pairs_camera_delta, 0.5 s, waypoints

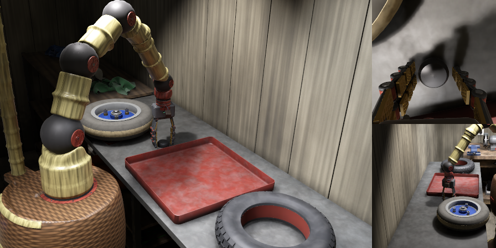R -101 76 1802, -2 91 42, 94 -12 31, 66. Base. Camera 849, 3 -91 -42

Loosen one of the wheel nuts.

position x=-10 y=-103 z=-41 rotation rx=-0.2 ry=+18.7 rz=+8.9 grip=-39
